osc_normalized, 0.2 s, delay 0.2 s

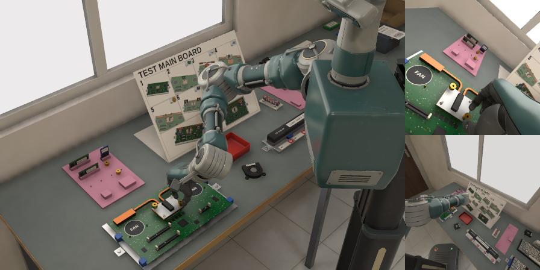R 406 -85 863, 3 0 -100, 71 -71 2, 8, tips 15 30 124, 15 64 125, 6 43 71, -10 40 65, -21 39 59. Base. Camera 312 808 1802, 3 -78 -63, -100 -3 0

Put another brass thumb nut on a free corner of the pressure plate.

[0.203, -0.157, 0.061, 0.010, -0.097, 0.079, 0.82, 0.000, 0.000, 0.000, 0.000, 0.000, 0.000, 0.000, 0.003, 0.007, 0.000, 0.000, 0.000, 0.000, 0.000, 0.000, 0.000, 0.000, 0.000]
